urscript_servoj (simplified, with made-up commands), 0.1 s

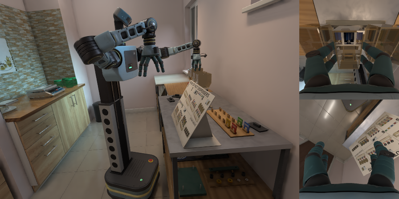R joints 119 73 -93 124 112 -105 -8, 360 -269 381, 0 0 -100, 47 88 0, 112, tips 19 -66 131, 19 66 131, -19 66 131, -19 -66 131. L joints 82 58 -67 65 -100 103 -64, 538 448 288, -1 -2 -100, 34 -94 1, 51, tips 19 33 130, 19 -35 131, -19 -35 131, -19 33 131. Torso joints 751. Base. Camera 633 -1050 494, -34 89 -30, 94 33 -9
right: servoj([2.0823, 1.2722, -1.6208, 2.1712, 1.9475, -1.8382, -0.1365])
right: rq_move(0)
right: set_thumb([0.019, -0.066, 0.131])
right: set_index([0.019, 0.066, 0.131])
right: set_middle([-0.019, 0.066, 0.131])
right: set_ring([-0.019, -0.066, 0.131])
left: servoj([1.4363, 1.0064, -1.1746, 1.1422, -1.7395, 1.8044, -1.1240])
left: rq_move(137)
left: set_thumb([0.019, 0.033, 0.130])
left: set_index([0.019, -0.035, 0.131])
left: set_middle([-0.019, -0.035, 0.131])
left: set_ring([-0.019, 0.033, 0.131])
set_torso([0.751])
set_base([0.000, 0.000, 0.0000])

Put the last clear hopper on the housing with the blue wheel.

left: servoj([1.4391, 0.9952, -1.1780, 1.1293, -1.7527, 1.7951, -1.1281])
left: rq_move(172)
left: set_thumb([0.019, 0.012, 0.125])
left: set_index([0.019, -0.003, 0.121])
left: set_middle([-0.019, -0.002, 0.121])
left: set_ring([-0.019, 0.002, 0.121])
set_base([0.000, 0.000, 0.0002])
